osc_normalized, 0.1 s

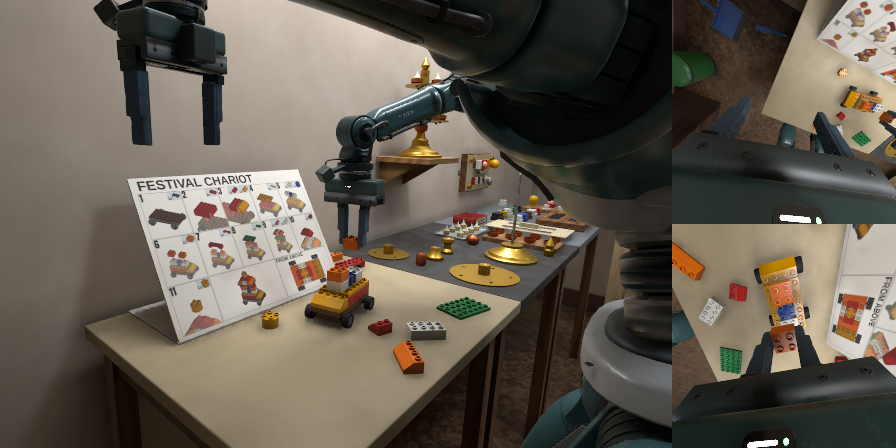R 449 -43 149, -1 1 -100, 98 18 -1, 30. L 423 332 345, 1 0 -100, 19 -98 0, 88. Base. Camera -24 586 346, 62 -76 -21, -77 -64 3

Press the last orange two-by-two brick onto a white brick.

[0.004, -0.011, -0.035, 0.000, 0.000, 0.000, 0.98, 0.000, 0.000, 0.000, 0.000, 0.000, 0.000, -0.61, 0.000, 0.000, 0.000]
